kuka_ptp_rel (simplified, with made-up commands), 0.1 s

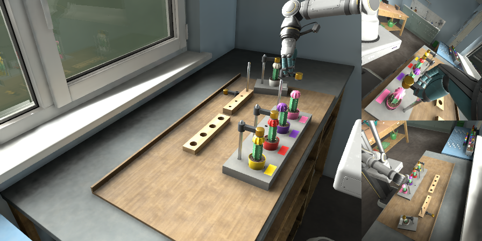R joints 72 47 64 82 -6 92 -93, 407 -126 209, -22 1 -98, 3 100 1, 7, tips 12 30 104, 19 49 106, 5 50 105. Torso joints 536. Base. Camera 149 877 615, 51 -69 -52, -82 -57 -5

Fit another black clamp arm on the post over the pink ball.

PTP_REL {A1 -0.97, A2 0.46, A3 -0.54, A4 -0.67, A5 -0.59, A6 0.61, A7 0.18}
GRIP(0.0)
